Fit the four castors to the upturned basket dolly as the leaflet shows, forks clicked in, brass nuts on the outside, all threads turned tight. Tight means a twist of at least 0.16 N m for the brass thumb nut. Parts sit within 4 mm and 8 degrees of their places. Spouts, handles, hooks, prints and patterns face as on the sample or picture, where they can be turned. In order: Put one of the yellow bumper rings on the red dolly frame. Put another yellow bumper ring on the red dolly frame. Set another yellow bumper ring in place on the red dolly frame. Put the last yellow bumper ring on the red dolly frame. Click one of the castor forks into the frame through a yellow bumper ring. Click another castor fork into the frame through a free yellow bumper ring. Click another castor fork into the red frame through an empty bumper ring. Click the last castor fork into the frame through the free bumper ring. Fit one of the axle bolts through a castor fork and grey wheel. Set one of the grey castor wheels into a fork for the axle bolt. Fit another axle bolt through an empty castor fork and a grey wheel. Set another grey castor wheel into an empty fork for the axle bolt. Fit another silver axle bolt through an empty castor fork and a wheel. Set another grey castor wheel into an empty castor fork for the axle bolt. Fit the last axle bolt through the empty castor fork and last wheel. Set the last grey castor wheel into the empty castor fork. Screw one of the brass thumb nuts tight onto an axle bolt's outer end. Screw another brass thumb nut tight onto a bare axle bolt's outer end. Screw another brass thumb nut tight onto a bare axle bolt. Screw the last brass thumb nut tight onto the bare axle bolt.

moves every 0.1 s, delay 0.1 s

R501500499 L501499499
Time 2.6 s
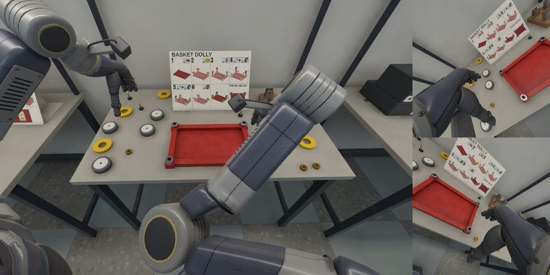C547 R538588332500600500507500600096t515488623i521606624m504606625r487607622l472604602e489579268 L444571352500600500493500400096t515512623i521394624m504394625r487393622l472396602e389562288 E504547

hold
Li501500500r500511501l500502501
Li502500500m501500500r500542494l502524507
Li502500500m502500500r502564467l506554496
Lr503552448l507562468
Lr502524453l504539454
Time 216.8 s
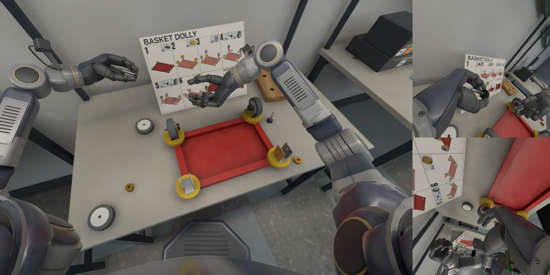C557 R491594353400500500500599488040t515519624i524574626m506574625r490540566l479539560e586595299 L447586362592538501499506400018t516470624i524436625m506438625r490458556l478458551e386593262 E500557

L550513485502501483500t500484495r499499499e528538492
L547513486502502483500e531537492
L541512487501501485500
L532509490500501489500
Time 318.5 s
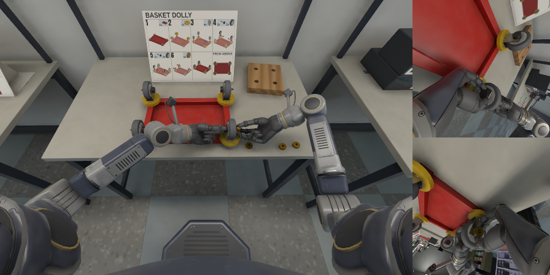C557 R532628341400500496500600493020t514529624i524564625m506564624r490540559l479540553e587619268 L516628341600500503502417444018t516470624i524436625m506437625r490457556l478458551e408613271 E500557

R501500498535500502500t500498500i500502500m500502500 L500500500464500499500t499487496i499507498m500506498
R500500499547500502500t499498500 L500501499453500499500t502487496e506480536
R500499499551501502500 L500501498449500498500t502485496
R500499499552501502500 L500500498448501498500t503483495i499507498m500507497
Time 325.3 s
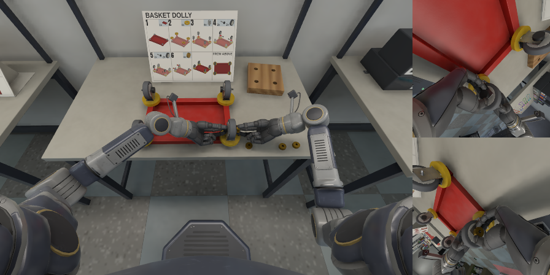C557 R532628341400500497499597525019t516529624i523563625m506564625r490541558l479540553e584623262 L516628341600500503501404473018t516471624i523437626m506438625r490457556l478458551e408610277 E500557

R500500499495500500500t500504499i500499500m500499500e505495506 L501499499505499500500i499509497
R500500498517500501500t500499500i500501500m500501500r500500501l500500501 L501499499482499499500e500491515
R500500498535500502500t501498500i500502500m500502500l500500501 L500500500464500499500
R499500499547499502500t499498500i500502500m500503500 L500501499454501498500e505481536
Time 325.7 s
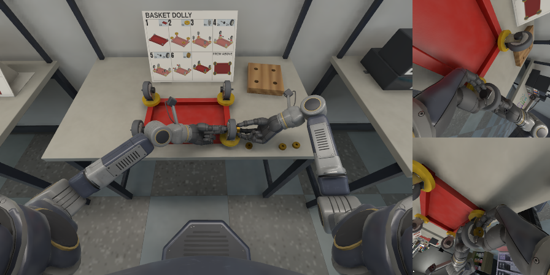C557 R532628341400500497500600504021t517528625i524564625m506565625r490542557l478541552e587620265 L516628341600500504502411454018t514470624i524437625m507437625r490457556l478458551e408612274 E500557

R500499499552500502500t499499500m500502500 L500501499449500498500
R500498499552500502500 L500500499448500499500
R500499499552500502500 L500500499448501498500e520486530
R500500499550500502500t499504499i500501500m501497500r500499508l501498507 L500500499450501498500
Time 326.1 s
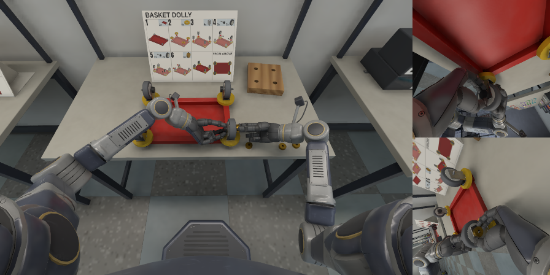C557 R532628341400500496497571570026t516526625i524567625m506567625r490542558l478541553e572629249 L516628341600501504500403525018t514470624i524437625m507437625r490457556l478458551e412604288 E500557

R500500499541501501500t499506499i500499500m501499500r500499507l501498506 L500500499459500498500
R500500499528501501500t500511497i499496499m500496498r500499504l501499503 L500500498472500499500
R500500499506500500500t501516495i499493498m500494497r500500497l500501498 L500500498495500500500
R500500499483500499500t500517495i499493498r500500497l501500497 L500500499518500501500t505483495m499508497
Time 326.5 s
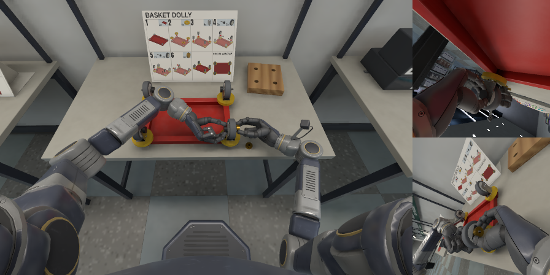C557 R532628341400500497497523597023t516528624i524566625m506566625r490540565l479539559e561631243 L516628341600500504497432573018t513470624i524437625m507437625r490457556l478458551e420601296 E500557

R500500499465500498500m500494498r500500497l501500497 L500500499536500501500e482503486
R500500499453499498500t500515496r500500497l501501498e533494516 L500500499546500501500
R500500499449499498500l500500498 L500501500551500502500
R500501499448500498500r499500497l500500498 L500501500552500502500t500482494m500505498e483513472
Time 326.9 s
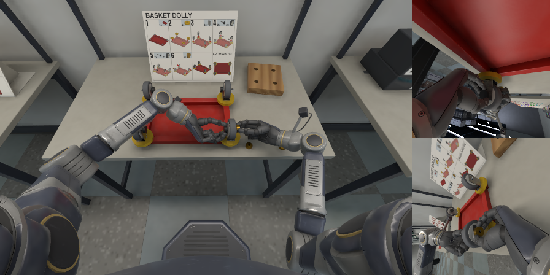C557 R532628341400499496497560580020t516530624i523564624m507565624r491540561l479539555e568630247 L516628341600500503498408539018t517471625i524437625m506438625r490457556l478458551e414603291 E500557

R500501499448500498500l500500498 L500500500551499502500
R500501499450500498500e537475543 L500499500549499502500e492517467
R500500499458499498500t501516495r500501498l500501499 L500499500541500502500
R500500499471499499500t501512497i500497500m499496499r500501499 L501498499528500501500t498485496i499508498m500504499
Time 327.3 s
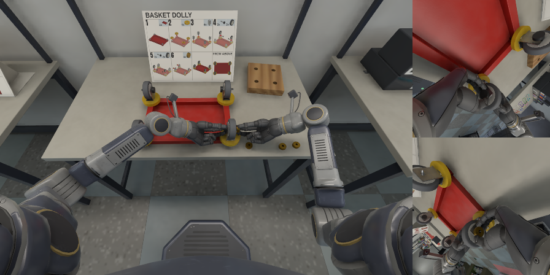C557 R532628341400500497499599516020t515529624i523564624m507565624r490540558l479540553e585622262 L516628341600500503501407464018t517470624i524437625m506438625r490457556l478458551e408610277 E500557

R500500499494500500500t501504499i500499500m500498500 L501499499505500500500t497488497i499507498m500503499
R500500498517500501500t501499500i500501500m500501500r500499501l500499501 L500500499483500499500e500492515
R500500498536500502500t501498500i500502500m501502500 L500500499464500499500t498487496i499508498m500505498
R500500499547500502500 L500501499453500499500t501485496
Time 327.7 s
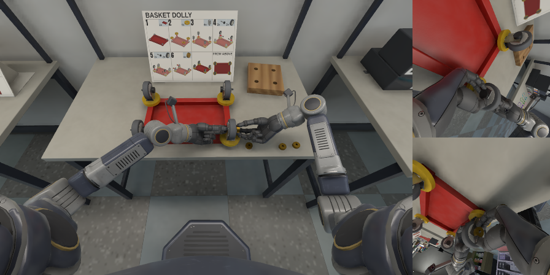C557 R532628341400500497500600504022t516528624i524564625m506565625r490541557l478540552e587620265 L516628341600500503501412453019t514470624i524436625m506437625r490457556l478458551e408611274 E500557

R500499499551500502500m500501500 L500501499449500498500t502484495e511481535
R500499499552500502500m500499500 L500500499448500498500t503482494i499507497m500507497
R500499499552500502500t499501500i500499500 L500500498448500498500
R499500499550500502500t499503500i500497500m500497500r500500508l501500507 L500500498450501498500
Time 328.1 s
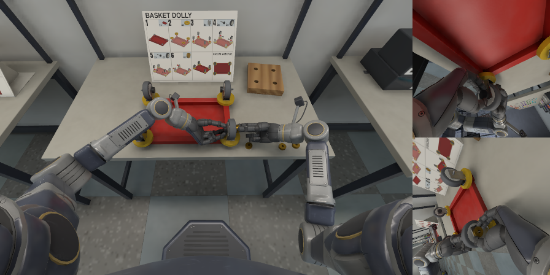C557 R532628341400499496497571570025t516527624i524566625m507567625r490540558l478539553e571629249 L516628341600500504499403525018t513470624i524437625m506437625r490457556l478458551e412604288 E500557

R500500499541501501500t499506499i500499500m499499500r500500507l501500506 L500500499459501498500e521492521
R500500499528501500500t500512497i499496499m499496499r500501503l501500503 L500500499472500499500
R500499498506500500500t501517495i499494498m499494498r500500497l500500497 L500500499495500500500
R500499498483500500500t500510497i499496499m500497499r500500497l501500497 L500500499518500501500
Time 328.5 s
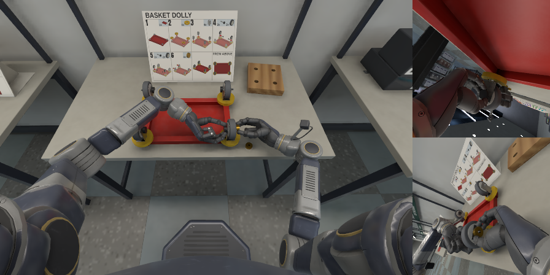C557 R532628341400500497497519598022t516529624i524565625m506565625r490540564l479539559e561631243 L516628341600500504497435576018t513470624i525437625m506436625r490457556l478458551e420601296 E500557

R500499499465499499500i499495499r500500497l501501498e521498508 L500500499536500501500
R500500499454499498500r500500497l501501498 L500501499546500502500
R500500499449500498500t502510498i499494499m500495499l500500498 L500501499551500502500e479509475
R500500499448500498500r500501497l500500498 L500501499552500502500
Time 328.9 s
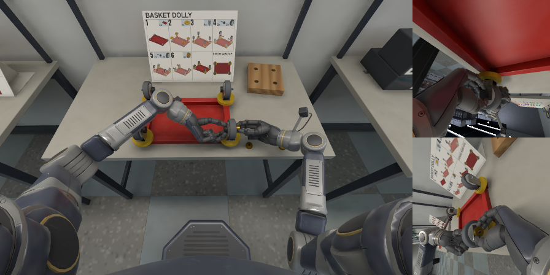C557 R532628341400499496496560580020t514530624i523565625m506565625r490540560l479540555e568630246 L516628341600500503499408539018t515470624i525437625m506437625r490457556l478458551e414603291 E500557

R500500500448500498500 L500500500551499502500
R500500500450500498500t502511497l500501498e537475544 L500500500549499502500e492518466
R500500500459500499500 L500499500541500502500
R500499499470500499500t502513496m500496498r499501499 L500499499530500501500
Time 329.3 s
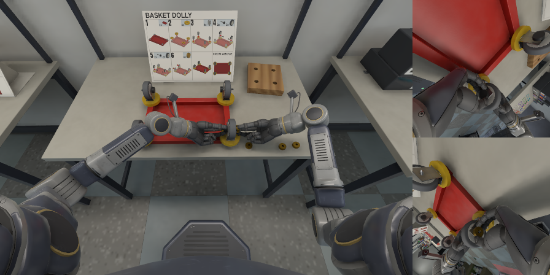C557 R532628341400500496499599516020t515529624i523564625m506564625r491541558l479540553e585622262 L516628341600500504501407464018t516470624i525437625m506438625r490457556l478458551e408610277 E500557

R500499499483500499500t502515496i499494498l500501499 L500499499517500500500
Rt502512497i499495498r500501499 Lt500483495i498509498m500506498
Rt502511497m500497498r500501499
hold
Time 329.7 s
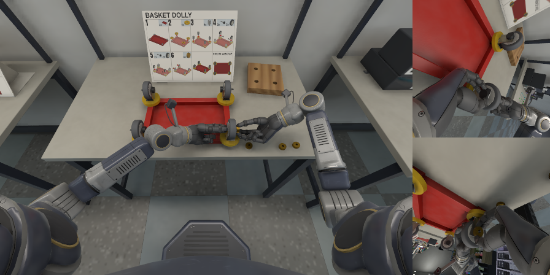C557 R532628341400500496501599487020t514529624i523565625m506564625r490542557l478541551e589618270 L516628341600500503502421439018t515470624i525437625m506437625r490457556l478458551e408614270 E500557

Rm500496499r500501499 Lt500488497i498506499m501504499
hold
L501500499
Li499506498
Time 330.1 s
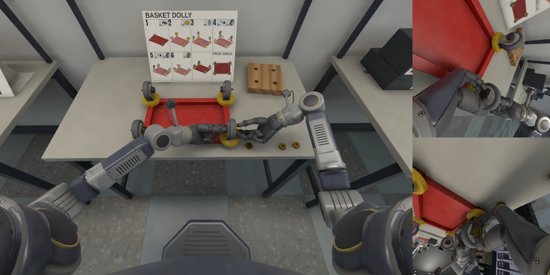C557 R532628341400500497501599487020t515529624i523565625m506564625r490543556l478542551e589618270 L516628341600500503502421439019t515470624i524437626m506437625r490457556l478458551e408614270 E500557

L501500499500500500500t500487496m500505498
Lt501485496i499507498
L501500499t500487496i499506498m500504498
hold
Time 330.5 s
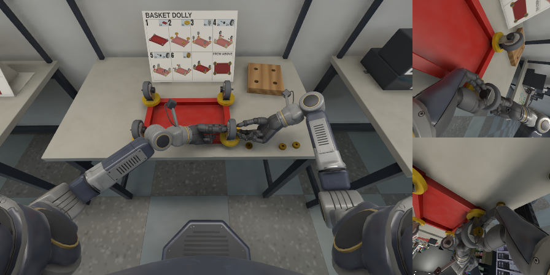C557 R532628341400500497501599487020t515529624i523565625m506564625r490543556l478542551e589618270 L516628341600500503502421439018t515471624i524437625m506437625r490457556l478458551e408614270 E500557

Lt501485496i498507498m500505498
Lt501482495i498508498m500507498
hold
hold
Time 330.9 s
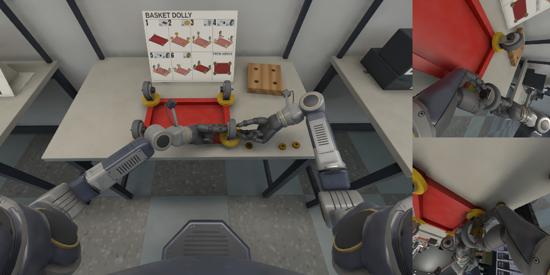C557 R532628341400500497501599487020t515529624i523565625m506564625r490543556l478542551e589618270 L516628341600500503502421439018t515470624i524437625m506437625r490457556l478458551e408614270 E500557

hold
R499500499
R499500499502500501500t502508498i500496499m500497499 L501500498498500500500
R499500499511500501500t501503500i500499500m500499500 L501500498489500500500e499494511
R499500499523500501500t500499500i500501500m500501500 L501500499477500499500
R499500499536500501500t499498500i500502500m500503500 L501501499464500499500e502484530
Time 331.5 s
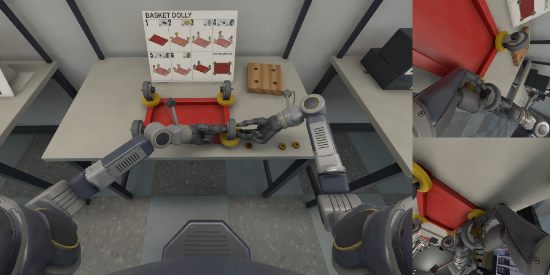C557 R532628341400500497500600499021t516528625i524565625m506564625r490543556l478542551e588619268 L516628341600500504502414449018t514470624i524437625m506437625r490457556l478458551e408613272 E500557

R499500499546500502500i500502500 L501501499453500498500
R500499499551500502500 L501501498448501498500e511481536
R500499499552500502500 L501500498448501498500
R500499499552500502500 L501500498448501498500
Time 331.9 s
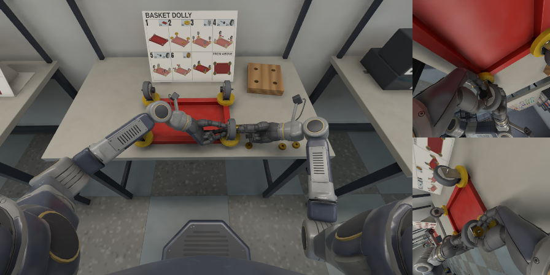C557 R532628341400499496497578563025t515526624i523567625m506567625r490543556l478542551e576628252 L516628341600500504499401515018t514471625i524438625m506438625r490457556l478458551e410606285 E500557

R500499499550501501500t500504500i500497500m500497500r500498510l501498509 L501500498450501498500e523490526
R500500499541501501500t500504499i500499500m500499500l501498508 L501500498458501499500
R500500499528500501500t501510498i500497499m500497499r500499506l500499505 L501500498471500499500
R500499499505500500500t501515496i499494499m500495498r500501498l500500498 L501500498495500500500t504482494
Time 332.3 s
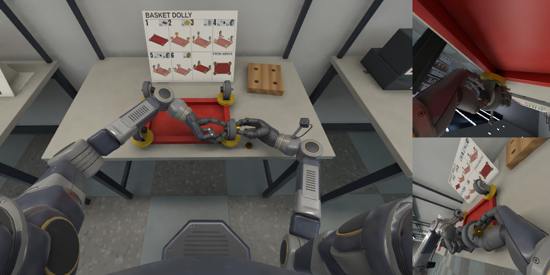C557 R532628341400499496496523597023t515528624i524566625m506566625r490541564l479539558e561631243 L516628341600500503498432573018t512471624i524438625m506437625r490457556l478458551e419602295 E500557

R500499498483500499500t501517495i499493498m500493497r500500497 L501499498517500500500
R500499498465500499500t501515496i499495499m500494498r500500497l501501498e520498507 L501500498535500501500e482503487
R500500499454499498500t502511497i499496499r499500497l501501498 L501500499546500502500
R500501499449499498500t503510497l501501498 L501500500551500502500
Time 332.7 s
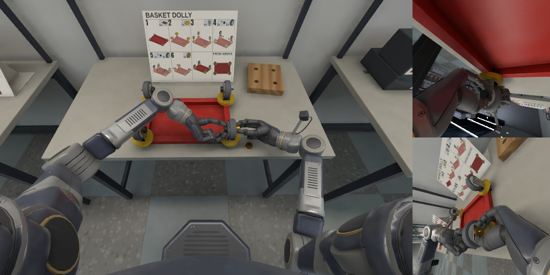C557 R532628341400499496496552585020t514531624i524565625m506566625r490541561l479540555e564631244 L517628341600500504498412548018t515471624i523438625m506438625r490457556l478458551e416602293 E500557

R500500500448500498500t502509497i499497499m500494498r500500497l500500498 L500501500552500502500e483513470
R500500500448500498500m500495498r500501497l500500498 L500500500552499502500
R500500499450500498500l500500498 L501499500550499502500e492518466
R500500499458500498500 L501499500542500501500
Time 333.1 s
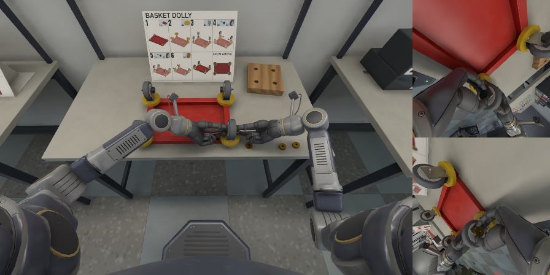C557 R532628341400499496498597525020t515529624i523565625m506565624r490541558l479541553e582625258 L516629341600500504501404473018t516471624i523437625m506439625r490457556l478458551e408608281 E500557

R500500499471500499500t501508498i500498500m500497499 L501498499529500501500
R500500499495500500500t500503500i500499500m500499500 L501498499505500500500t499484496i499507498m500503498e500501497
R500500499518500501500t500499500i500501500m500501500r500500501l500500501 L501499500482500499500t499483495i499508497m500505498e499491516
R500500499536500502500t500499500i500502500m500502500 L501500500464500498500t499482494i499509497m500506497
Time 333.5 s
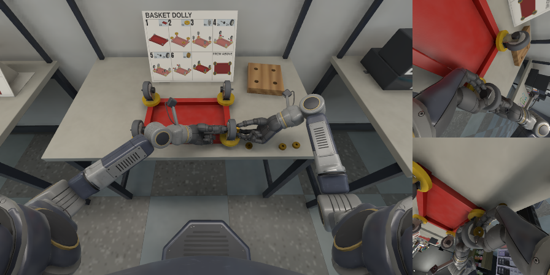C557 R532628341400500496500600499022t515528624i524565625m506565625r490542557l479541552e588619268 L516628341600500503502414449018t515470624i524437625m506437625r490457556l478458551e408613272 E500557

R500499499547500502500e474522460 L500501499453500498500t502482494e506482535
R500499499551500502500m500501500 L500501498449500499500t503482495
R500499499552500502500 L500501498448501499500
R500499499552501502500 L500501498448501498500e520487530
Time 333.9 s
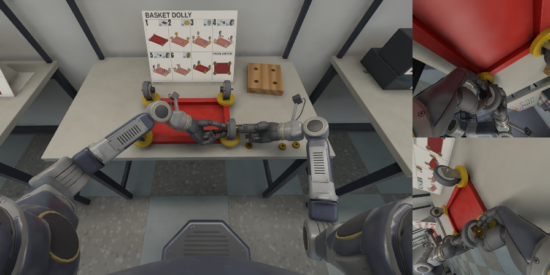C557 R532628341400499496496578563025t515527624i524567625m506567625r490542558l478541553e577628252 L516628341600501504500401515018t513471624i524438625m506437625r490457556l478458551e410606285 E500557

R500499499550501501500t500503501i500502501m500497501r500498508l501498507 L500500499450500498500
R500500499541501501500t500504499i500500501m500499500 L500500499458500498500
R500501499528500501500t500507498i500498499m500498499r500499505l501499504 L500500498471500499500t504482494i498507498
R500499499506500500500t500507498m500498499r500501498l500501499 L500500498494500500500
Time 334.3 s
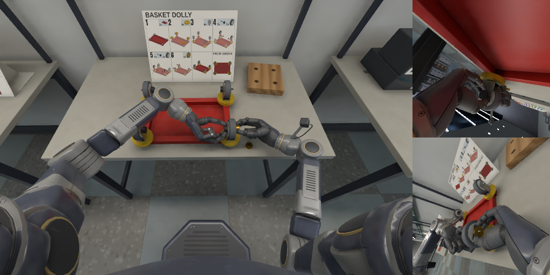C557 R532628341400499496496523597023t516529624i524568626m506566625r490540565l479539559e561631243 L516628341600500504497431573018t512471624i524438625m506437625r490457556l478458551e418602295 E500557

R500499499483500499500t500509498i499495499m500495499r500500497l501500497 L500500498517500500500t506482495e491499495
R500499499465500498500t499508498r500500497l501500497 L500500498535500501500
R500500499454499498500t501509498m500494498r500500497l501501498e534494516 L500500499546500502500
R499500499449499498500t502511497i500496499m499493497l500500498 L500501500550500502500
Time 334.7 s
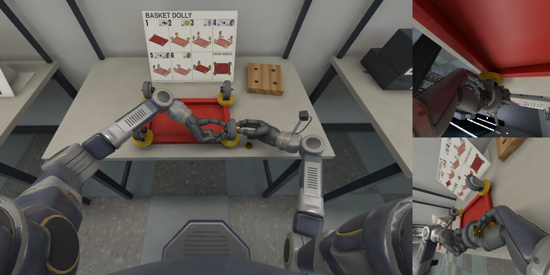C557 R532628341400500496497552585021t514530624i523565625m507566625r490540562l479539556e564631244 L516628341600500504498412547018t516471625i523437625m506438625r490457556l478458551e416602293 E500557

R500501499447500498500m499493498r500500497l500500498 L500501500551500502500t500483495i499507498m500504499e483513472
R500500499448500498500r500501497l500500498 L500500500552500502500t499485495i499506498m500503499
R500500499450500498500m500495498l500501498 L500499500550500502500t499483495i499507498e493518466
R500500500459500499500t501514496i499496499m500495498r500501498l500501498 L501499500541499501500t499481494i499508498m500504498
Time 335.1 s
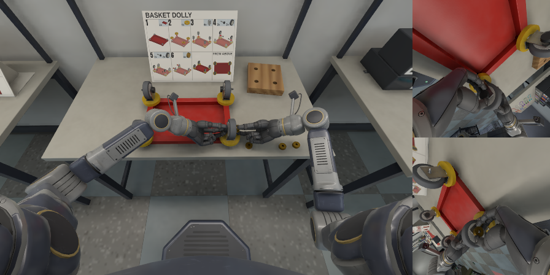C557 R532628341400500496499597525020t515530624i524564625m506564625r490541558l479540553e582625258 L516628341600500503501404472019t517471624i523437625m506438625r490457556l478458551e408608281 E500557

R500500500472500499500t501511497m500496498 L501499500528499501500t499484495i499507498
R500500499495500500500t501504499i500499500m500499500r500499500l500499500 L501499500505500500500t499486496m500503499e500501499
R500500499517500501500t501499500i500501500m500501500r500500501l500499501e496508485 L501499500482500499500t499485496m500504499e499490517
R500500499535500502500t501498500i500503500m500502500r500500501 L500500500464500499500t499483495i499508498m500506498
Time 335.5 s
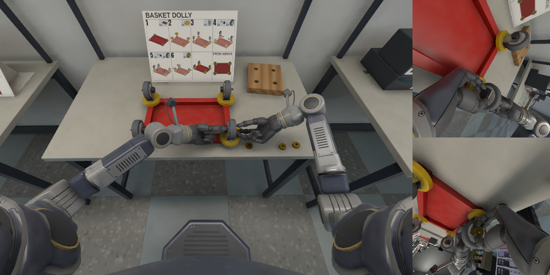C557 R532628341400500496500600499021t515529624i524564625m506565625r491541557l478540552e588619268 L516628341600500503502414449019t515471624i523437625m506437625r490457556l478458551e408613272 E500557

R500500499546500502500 L500501499453500498500e506481535
R500499499551501502500i500501500 L500501499449500498500t503482494
R500499499552501502500 L501501498447501498500
R500499499552500502500t499500500l501500501 L501500498447501498500e521487530
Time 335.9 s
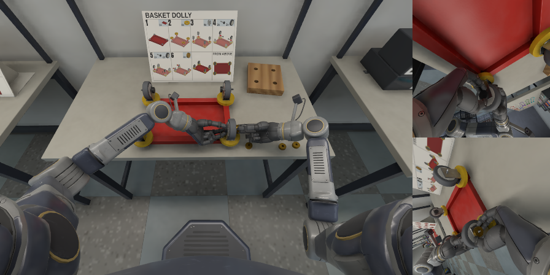C557 R532628341400499496497578562025t516527624i524567625m506566625r491541558l478539553e577628252 L516628341600500504500401514018t513471624i523438625m506437625r490457556l478458551e410606285 E500557

R500500499550500502500t499503501i499498501m501497501r499499508l501500507 L500500498450500498500
R500500499542501501500t500503499i499500500m501500500l500500506 L500500498458500498500
R500500499529501500500t500508498i499498499m500498499r500500504l500500503 L500500498471500498500
R500499499505500500500t501508498i500498499m500498499r500501498l500501498 L501499498494500499500
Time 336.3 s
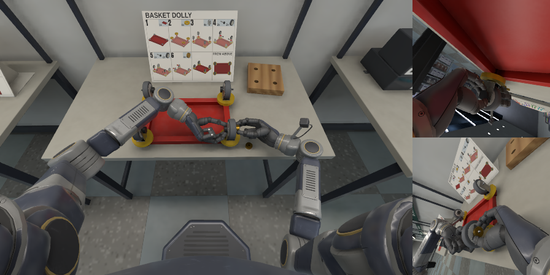C557 R532628341400500497497522597023t515528624i523566625m507566625r490540565l479539559e561631243 L516628341600500504497431573018t512471624i524438625m506437625r490457556l478458551e418602295 E500557

R500499498482500500500t500510498i500495499m500495499r500500497 L501499498517500501500t506481495e491499496
R500499498465500499500t500511498i500494499m500495499r500500497l501500498 L500500498535500501500
R500499499454499498500t502511497i499494499m500494498r500500497l500501498e535494516 L500500499546500502500
R500500500449499498500t504512497i499494499m499493498l500501498 L500501500551500502500t501482495e480510475
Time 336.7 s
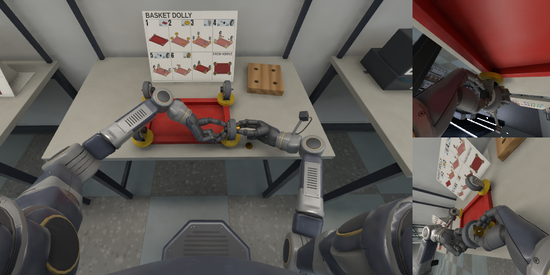C557 R532628341400499496496552585020t513530624i524565625m507565625r490540562l479540556e563631244 L516628341600500504498412548018t516471625i523437625m506438625r490457556l478458551e416602293 E500557

R500500500448500498500t505513496i499493498m499492497r500501498l500501498 L501501500552500502500
R500500500448500498500t504515496r500501498l500501498 L500500500551500502500t499481494i499508497e487516468
R500500500450500498500t504516495i498492498r500501498l500501498 L500499500550500502500
R500500500459500498500 L501499500541500501500e497516470
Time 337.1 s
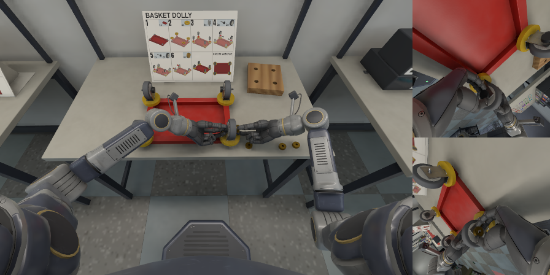C557 R532628341400500496499597525019t513530624i524564625m506563625r490541559l478541553e582625258 L516628341600501503501404473018t517471625i523437625m506438625r490457556l478458551e408608281 E500557

R500500500470500499500t506517495r500501498l500500498 L501498500530499500500t496484495i500507498m500504498
R500500499483500500500 L501498499517499500500t494482494i500509498
Rt509517495i499494498 Lt493483494
R500500499499500500500t510516495r499501499 L501499499501500500500m500506498
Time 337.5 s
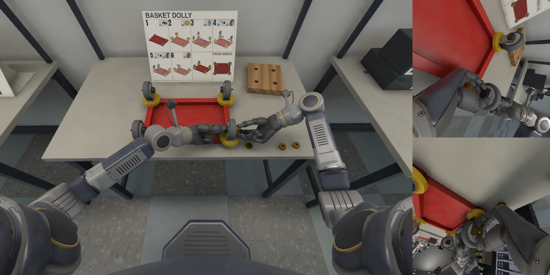C557 R532628341400500496500599488019t511530624i524563625m506564625r490542557l478542552e588618270 L516628341600500504502420440017t520469624i524437625m506437625r490457556l478458551e408614270 E500557

Lt492484495
R500500499
Rt508514497i499495499m500494498 L501500499t493487496i499506498m501506498
Rt503505499i499498499m500498499 Lt498495498i499502499m500502499
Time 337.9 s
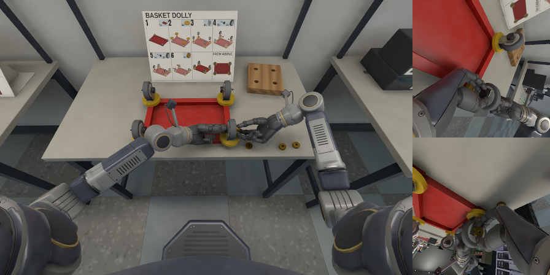C557 R532628341400500496500599487019t512530624i524563625m506564624r489543556l478542551e588618270 L516628341600500504503421439017t519469624i525437625m505437625r490457556l478458551e408614270 E500557

Rt500499500i500501500m500501500 Lt500501500i500499500m500499500
Rt500498500i500502500m500502500 Lt500502500i500498500m500498500
Rt500497500i500503500m500503500 Lt500503500i500496500m500496500
Ri500503500m500503500 Lt500503500i500495500m500495500
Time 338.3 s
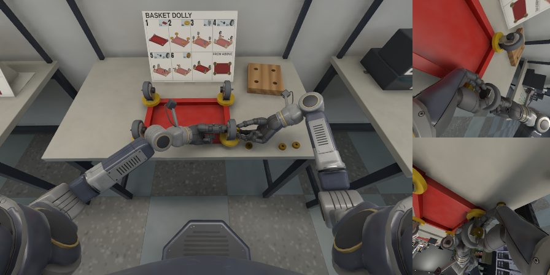C557 R532628341400500496500599487023t511527624i524565625m506565625r489543556l478542551e588618270 L516628341600500504502421439021t520471624i524436625m505436625r490457556l478458551e408614270 E500557

Ri500501500m500502500 Lt500503500
Rt501499500i500501500r500500502l500500501 Li500496501m500497501
R500499499502500500500t503499500m500501500r501498503l501498503 Li500496501m500497501
R500499499516500501500i500501500r501497504l501498505e498507486 L500500499497500500500
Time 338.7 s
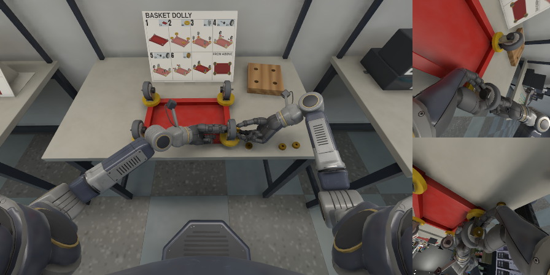C557 R532628341400500496500599487027t511526624i524567625m506568625r490543557l478541552e588618270 L516628341600500504502421439027t519474624i524433625m505432625r490457556l478458551e408614270 E500557

R500500499533500501500r500498504 L501500499494500500500i501496501
R500500499542500501500r500499503l500500503 L501500499493500500500
R500499499543500502500l500500502 L501500499493500499500
R500499499543500502500m500501501r500500502 L501500499493501499500e498494509
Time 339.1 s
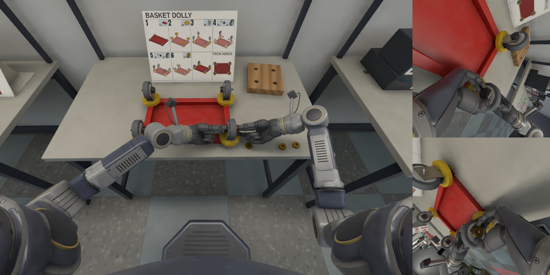C557 R532628341400500496498593536028t514525624i524568625m506568625r490540562l478540556e584624259 L516628341600500504502416446029t519475624i525431626m505430625r490457556l478458551e408613271 E500557

R500499499543501502500 L501500499493501500500i500498500
R500500499543501501500 L501500499493500500500i500499500
R500500499541500501500r500500501l501500501 L501499499493500500500m500501500
R500500499527500501500t501500500r500500501 L501499499495500500500
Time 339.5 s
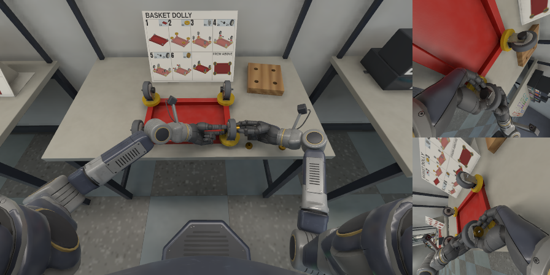C557 R532628341400500497497553584028t514525624i524568625m506569625r490540563l478539557e568630246 L516628341600500504502411455030t519475624i525430626m505430625r490457556l478458551e407611274 E500557

hold
R500499498502500500500 Li500501500m500501500
Lm500501500
hold
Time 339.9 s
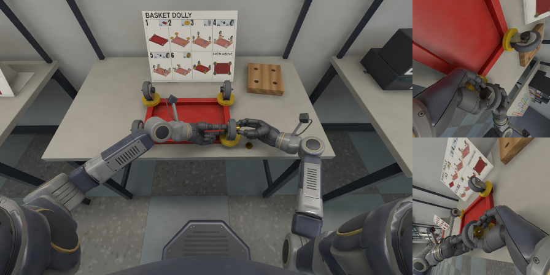C557 R532628341400500497497539592028t515525624i524568625m506569625r490540564l479539558e563631244 L516628341600501504502409458029t519475624i525430626m505431625r490457556l478458551e408611275 E500557

Lm500501500
hold
Li499501500
Li499502499
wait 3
R499499499t500503501i500498501m500495500r500500502l500500501 L501499499t496496500i500502501m501504500r500503510l501503509
Rt500504501i500497501 Li500503501m501505500
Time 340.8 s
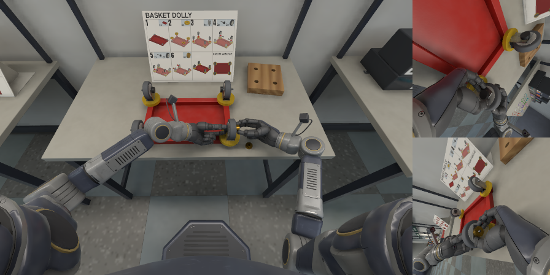C557 R532628341400500497497539592028t515525624i524568625m506569625r490540564l479539558e563631244 L516628341600501504502409458028t519475624i524432625m505432625r490457556l478458551e408611275 E500557

Rt500504500i500496500m500495500 Lt496495500
Rt500506500i500494500m500494500 Lt498500500i500506500m500505500
Rt500502500i500494500m500499500 Li500507500m500503500
Rt501502499i499499499m500498499 Li500507500m500500499
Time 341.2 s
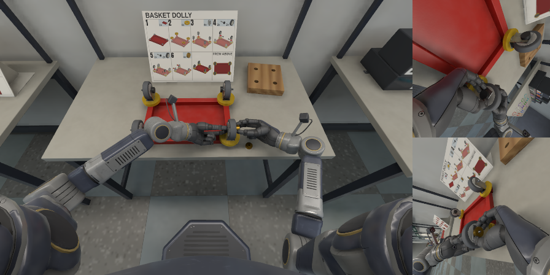C557 R532628341400500497497539592022t514528625i524564626m506565626r490540566l479539559e563631244 L516628341600501504502409458022t516473625i524435626m506436626r490460566l479461560e407611275 E500557

Rt502514496i498495498m500494497r500500499l500500499 Li499508499
Rt503526491i498490496m500488495r500500497l500500497 Li499509499m500499500
Rt504530488i498487495m499486494l501500497 Lt500497499i499505498
Rt504533487i498486495m499486494r500500497 Lt501485496i498509496m500506498r500499499l500500499
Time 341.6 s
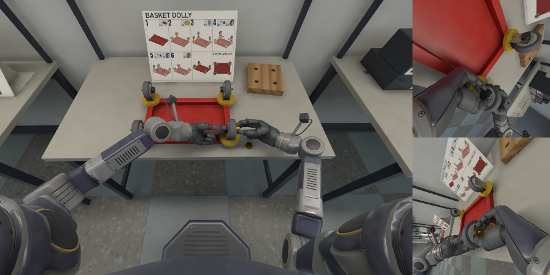C557 R532628341400500497497539592020t514528625i524563625m506564625r490540564l478539558e563631244 L516629341600501504503409458022t515474625i524439627m506436625r490460566l479461560e408611275 E500557

Rt504532487r500500497l501501498 Lt502474491i497515494m500511495r500500497l500500497
Rm500486494l500500498 Lt503468488i496519493m499514494
R500500499497500500500r500500497l500500498 Lr500500497l501500497
R500500499485500499500r500500497l500500498 Lr500500497l501499497
